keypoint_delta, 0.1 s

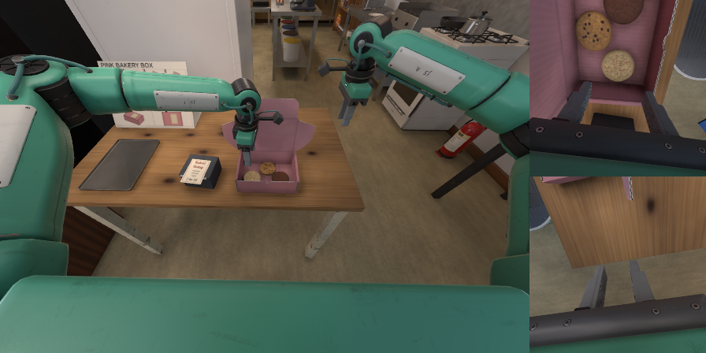R 253 328 497, 5 100 -1, 3 1 100, 30. L -52 436 443, 0 100 1, -12 1 -99, 67. Base. Camera 576, 0 78 62, 100 0 0

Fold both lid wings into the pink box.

R474496508500500495500500505 L464459504487499519513500481 B500500500
